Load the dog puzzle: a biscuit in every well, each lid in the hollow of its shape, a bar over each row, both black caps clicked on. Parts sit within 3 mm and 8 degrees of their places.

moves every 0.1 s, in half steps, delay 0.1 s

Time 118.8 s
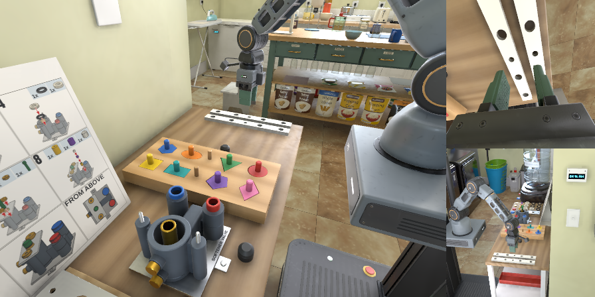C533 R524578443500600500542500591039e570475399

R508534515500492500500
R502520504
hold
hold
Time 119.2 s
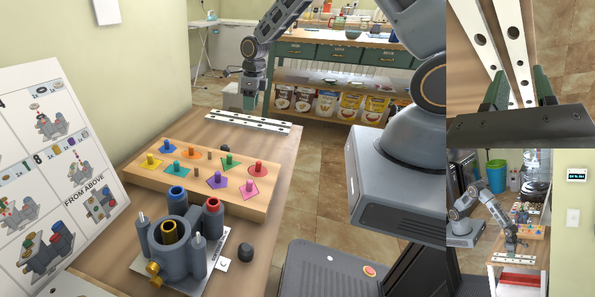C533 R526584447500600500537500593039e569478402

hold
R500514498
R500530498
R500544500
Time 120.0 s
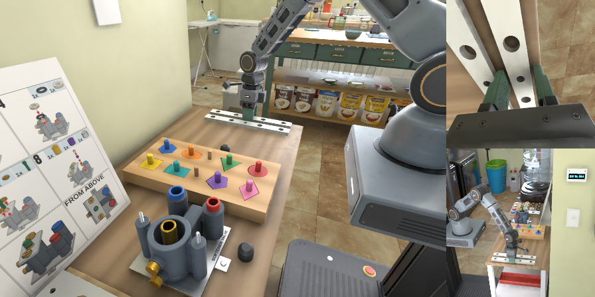C533 R526595446501600500538500593039e566484405

R500502500500498502500
hold
hold
R500500500500500500461
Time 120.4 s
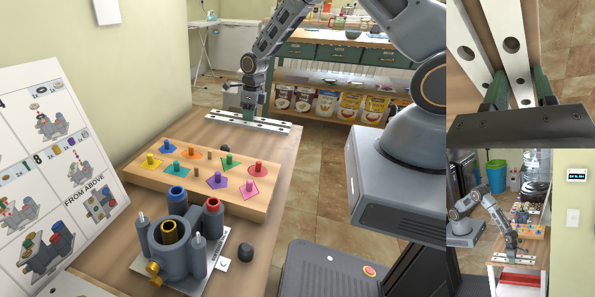C533 R526595446500600500537500593039e566484406

hold
hold
hold
hold
hold
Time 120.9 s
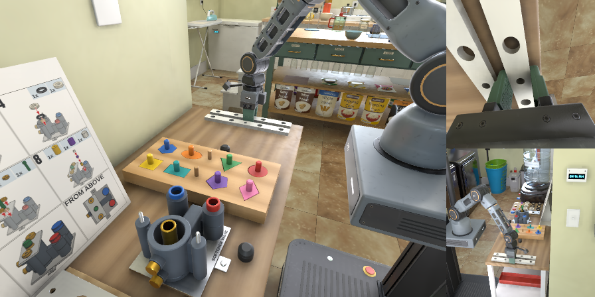C533 R526595446500600500537500593030e566484406

R500498500
R500488500
R498472496
R489454479
R480442456
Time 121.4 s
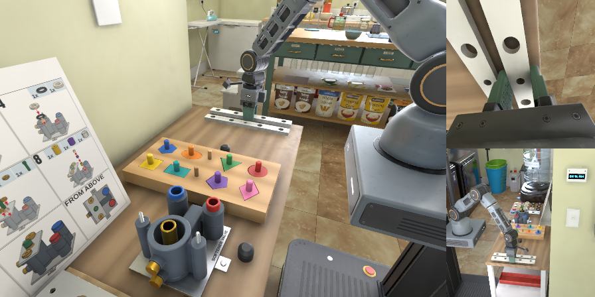C533 R525591446500600500537500593029e567480403

R469450429
R463466412
R458478404
R458480402
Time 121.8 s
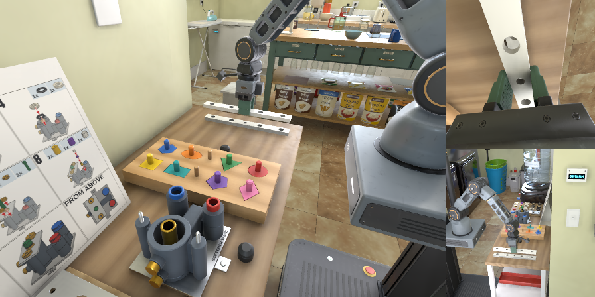C533 R518582430500600500537500593029e567473391

R458480402
R457480400
R458480402
R457482400
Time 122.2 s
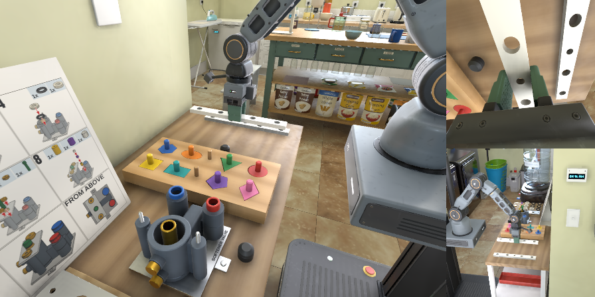C533 R508577406500600500537500593029e565470381

R457482400
R458482402
R458482404
R458488406
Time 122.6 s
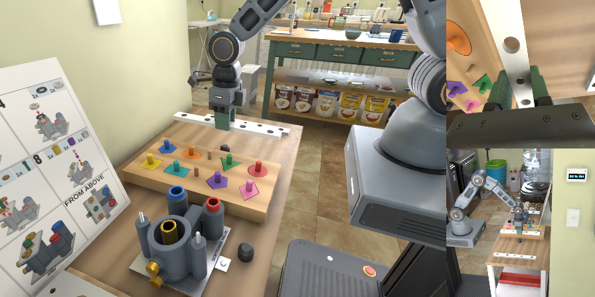C533 R500573387500600500537500593029e563469371

R464506420
R475524441
R486530467
R495524489
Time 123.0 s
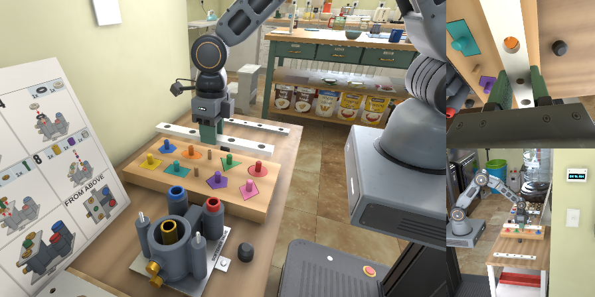C533 R494576372500600500537500593029e558473366

R500512498500500500500
hold
R500500502
R500500502
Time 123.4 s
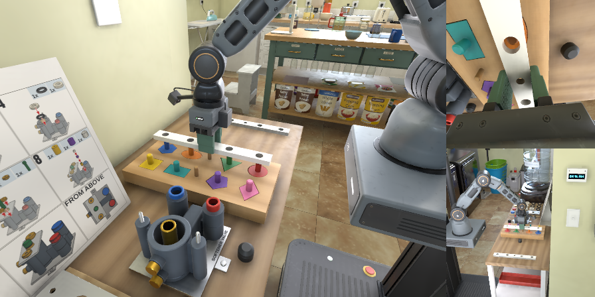C533 R493578371500600500537500593029e557473366

hold
hold
R500502500
R500506500
R500508500
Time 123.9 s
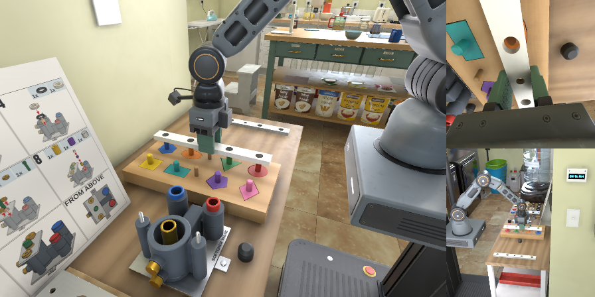C533 R493579371500600500537500593029e556474366

R502510500
R502510500
R500510500
R500510500
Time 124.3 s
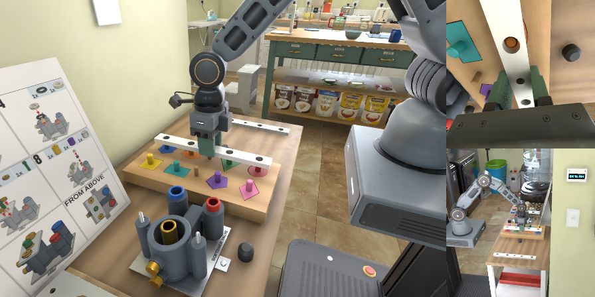C533 R494581371500600500537500593029e555475366

R500510500
R500508500
R500508500
R500510500
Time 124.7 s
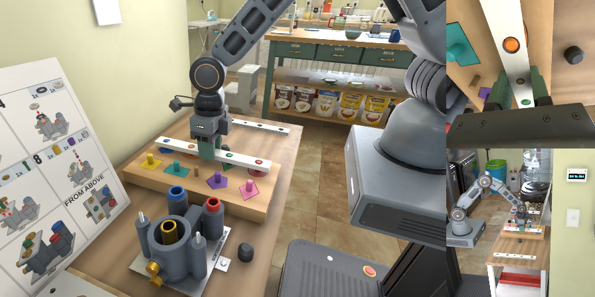C533 R494583371500600500537500593029e554476366

R500510500
R500510500
R500510500
hold
